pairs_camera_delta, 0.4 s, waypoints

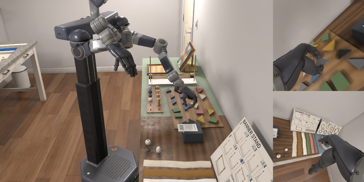R -53 -94 1222, 7 89 44, 79 22 -57, 96, tips 15 -12 123, 21 106 124, 4 106 125, -13 107 122, -28 104 102. L 360 96 1783, 5 89 45, -99 -3 16, 23, tips 15 -28 124, 24 -66 125, 7 -66 125, -10 -42 57, -21 -40 52. Base. Camera 1009, -4 -89 -46

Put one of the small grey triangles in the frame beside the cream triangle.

R: position x=+0 y=-1 z=+0 rotation rx=+0.0 ry=+0.0 rz=+0.1 thumb thumb_x=+0 thumb_y=+0 thumb_z=+0 | L: position x=+11 y=-95 z=-46 rotation rx=+0.9 ry=+14.4 rz=+7.9 grip=-15 thumb thumb_x=+1 thumb_y=-11 thumb_z=-3 index index_x=-1 index_y=+6 index_z=-2 middle middle_x=+0 middle_y=+6 middle_z=-2 ring ring_x=-1 ring_y=-1 ring_z=-1 little little_x=+0 little_y=-1 little_z=-1
